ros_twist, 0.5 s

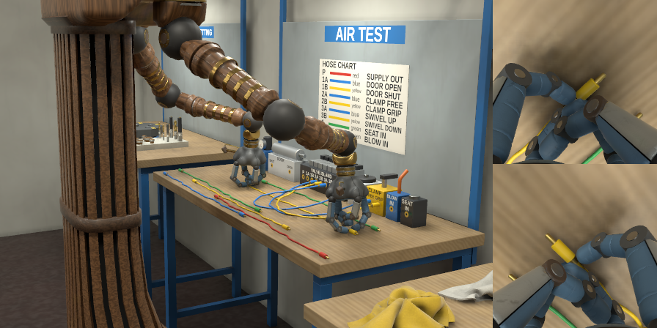R 557 -461 0, 0 -17 -98, 2 98 -17, 0, tips 0 35 115, 17 0 162, 0 -7 139, -17 0 162. L 552 235 -4, 0 17 -99, 0 99 17, 0, tips 0 -35 115, 12 0 158, 0 7 140, -13 0 158. Base. Camera -643 -2087 628, 45 87 -20, 89 -46 0

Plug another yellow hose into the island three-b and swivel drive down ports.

right_twist: {linear: {x: 0.000, y: -0.001, z: -0.006}, angular: {x: 0.00, y: 0.00, z: 0.00}}
right_gripper: {position: 0.000}
right_thumb: {thumb_x: 0.000, thumb_y: -0.001, thumb_z: -0.004}
right_index: {index_x: -0.019, index_y: 0.001, index_z: -0.018}
right_middle: {middle_x: 0.000, middle_y: 0.000, middle_z: 0.000}
right_ring: {ring_x: 0.019, ring_y: 0.001, ring_z: -0.018}
left_twist: {linear: {x: 0.001, y: 0.000, z: 0.004}, angular: {x: 0.00, y: 0.00, z: 0.00}}
left_gripper: {position: 0.000}
left_thumb: {thumb_x: 0.000, thumb_y: 0.000, thumb_z: 0.000}
left_index: {index_x: -0.007, index_y: -0.002, index_z: -0.007}
left_middle: {middle_x: 0.000, middle_y: 0.000, middle_z: 0.000}
left_ring: {ring_x: 0.004, ring_y: -0.001, ring_z: -0.005}
cmd_vel: {linear: {x: 0.000, y: 0.000}, angular: {z: 0.000}}
